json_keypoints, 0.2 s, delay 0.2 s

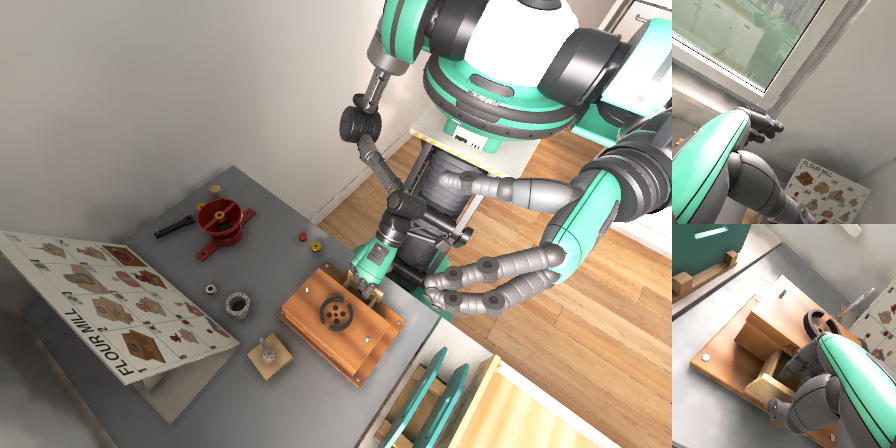R 411 -3 59, 5 3 -100, 100 -3 5, 11, tips 15 29 124, 16 66 125, 7 44 65, -10 42 58, -22 41 53. L 534 79 535, 33 -88 -35, -93 -37 4, 96, tips 15 12 123, 21 -106 124, 4 -106 125, -13 -107 122, -28 -104 102. Base. Camera 733 87 775, -48 -30 -82, -59 81 5
{"right": {"points": [404.4, -6.6, 178.5, 395.5, -2.8, 57.9, 426.0, -3.6, 59.5], "thumb": [15.5, 29.3, 124.0], "index": [15.5, 65.8, 125.4], "middle": [6.8, 44.0, 64.8], "ring": [-10.0, 41.9, 58.2], "little": [-21.9, 41.0, 52.8]}, "left": {"points": [494.7, 184.2, 576.7, 480.4, 57.7, 537.2, 588.2, 100.2, 532.4], "thumb": [15.1, 12.0, 123.1], "index": [21.1, -105.6, 124.2], "middle": [4.0, -106.2, 125.3], "ring": [-12.6, -106.9, 121.5], "little": [-28.1, -104.4, 102.2]}, "base": [0.0, 0.0, 0.000]}

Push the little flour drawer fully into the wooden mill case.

{"right": {"points": [404.6, -6.6, 192.1, 394.6, -2.8, 71.5, 427.1, -3.6, 73.1], "thumb": [15.6, 27.9, 123.9], "middle": [5.8, 44.3, 71.2], "ring": [-9.9, 40.9, 63.7], "little": [-21.3, 39.3, 58.6]}, "left": {"points": [494.7, 184.0, 577.1, 480.4, 57.6, 537.6, 588.2, 100.0, 532.7]}}
